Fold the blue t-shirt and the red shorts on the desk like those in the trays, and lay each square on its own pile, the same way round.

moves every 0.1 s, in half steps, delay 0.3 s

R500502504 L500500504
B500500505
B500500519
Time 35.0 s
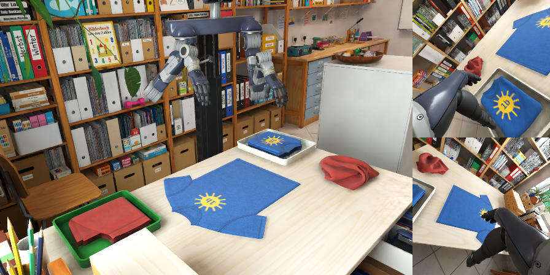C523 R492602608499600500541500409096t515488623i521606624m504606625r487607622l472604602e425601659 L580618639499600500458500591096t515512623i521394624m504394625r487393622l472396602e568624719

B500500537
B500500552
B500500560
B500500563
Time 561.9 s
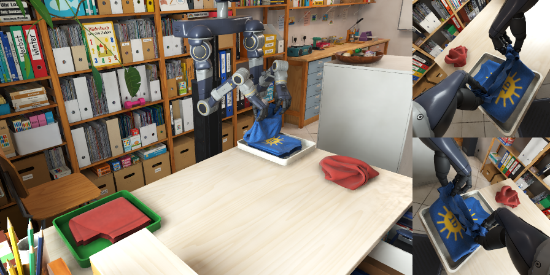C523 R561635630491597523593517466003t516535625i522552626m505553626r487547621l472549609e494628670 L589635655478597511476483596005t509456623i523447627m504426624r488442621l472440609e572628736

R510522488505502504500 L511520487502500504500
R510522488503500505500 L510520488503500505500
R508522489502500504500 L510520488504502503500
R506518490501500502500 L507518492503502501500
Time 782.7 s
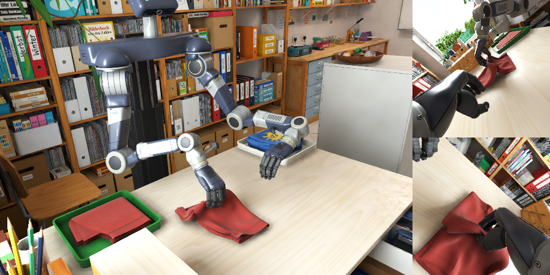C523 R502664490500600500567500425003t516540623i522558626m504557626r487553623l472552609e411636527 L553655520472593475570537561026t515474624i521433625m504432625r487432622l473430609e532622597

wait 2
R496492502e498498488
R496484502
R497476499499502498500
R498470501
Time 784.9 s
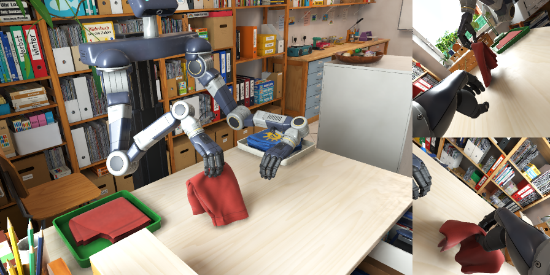C523 R503632490508599491566488426003t516540623i522558626m504557626r487552622l472552609e417631510 L553655520472593475570537561026t515474624i521433625m504432625r487432622l473430609e532622597

R500474500496500497500
R500482500498500496500
R498490501
R498496501
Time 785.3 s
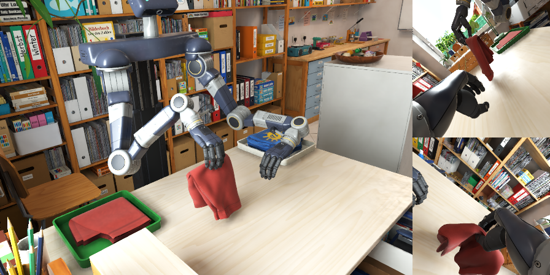C523 R503625489510599488565484426003t516540623i522558626m504557626r487552622l472552609e420628506 L553655520472593475570537561026t515474624i521433625m504432625r487432622l473430609e532622597

hold
hold
hold
hold
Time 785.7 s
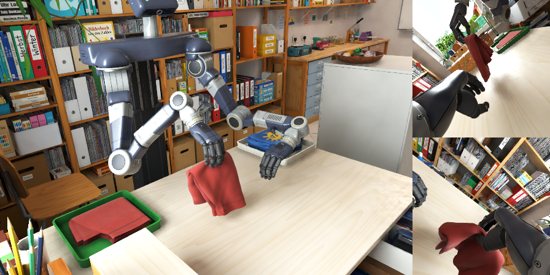C523 R504623489512598487565483426003t516540623i522558626m504557626r487552622l472552609e421628505 L553655520472593475570537561026t515474624i521433625m504432625r487432622l473430609e532622597

hold
hold
hold
hold
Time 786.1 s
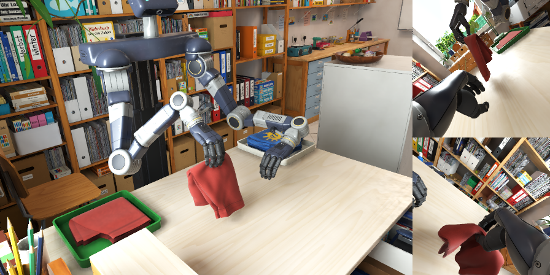C523 R504623488512598487565483426003t516540623i522558626m504557626r487552622l472552609e421628505 L553655520472593475570537561026t515474624i521433625m504432625r487432622l473430609e532622597

hold
hold
hold
hold
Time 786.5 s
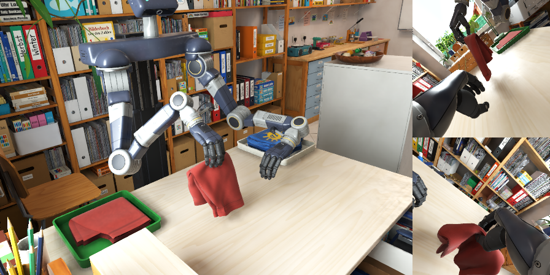C523 R504623489512598487565483426003t516540623i522558626m504557626r487552622l472552609e421628505 L553655520472593475570537561026t515474624i521433625m504432625r487432622l473430609e532622597

hold
hold
hold
hold
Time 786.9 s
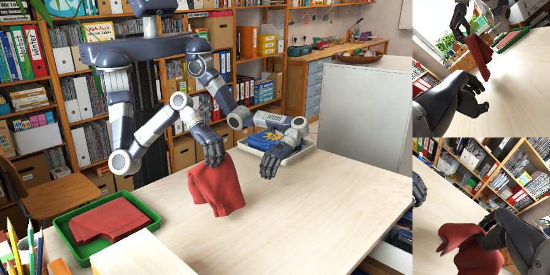C523 R504623489512598487565483426003t516540623i522558626m504557626r487552622l472552609e421628505 L553655520472593475570537561026t515474624i521433625m504432625r487432622l473430609e532622597

hold
hold
hold
hold
